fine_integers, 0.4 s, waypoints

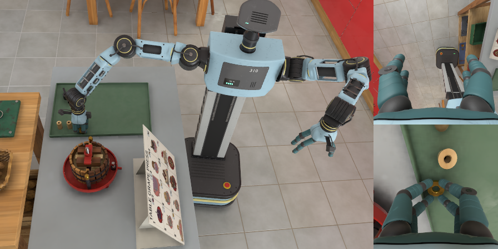R 228 -704 26, 0 0 -100, -100 -4 0, 10, tips 18 -13 131, 19 13 131, -19 12 131, -19 -12 131. L 489 228 413, 0 0 -100, 0 -100 0, 112, tips 19 66 131, 19 -66 131, -19 -66 131, -19 66 131. Base. Camera 1238 -321 1453, -61 6 -79, -4 99 11
22812,-70383,2558,-22609,21772,-21,953,1845,-1263,13127,1857,1310,13097,-1857,1196,13097,-1857,-1163,13090,48866,22768,41300,31413,-1,-23,11170,1860,6610,13104,1857,-6608,13104,-1857,-6608,13104,-1857,6614,13101,0,0,0

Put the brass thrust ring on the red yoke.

22818,-70390,2557,-22608,21770,-22,0,1850,-667,13143,1857,770,13102,-1857,709,13110,-1857,-455,13094,48861,22781,41300,31408,0,-39,11170,1860,6610,13104,1857,-6608,13104,-1857,-6608,13104,-1857,6614,13101,-12,2,1
